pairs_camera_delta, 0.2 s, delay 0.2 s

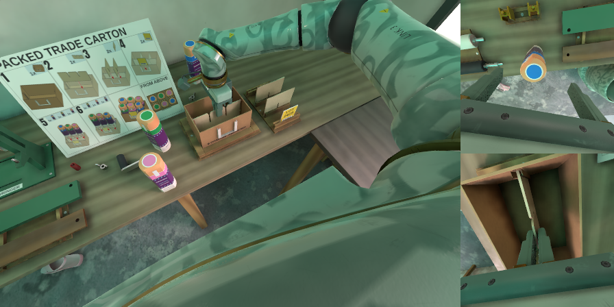R -40 -138 643, 1 50 87, -48 -76 44, 6. L -725 226 305, 0 49 87, 99 -12 7, 110. Base. Camera 584, 0 -48 -88

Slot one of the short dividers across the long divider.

R: position x=-1 y=-1 z=-2 rotation rx=-0.1 ry=+0.0 rz=+0.0 grip=+14 | L: position x=+0 y=+0 z=+0
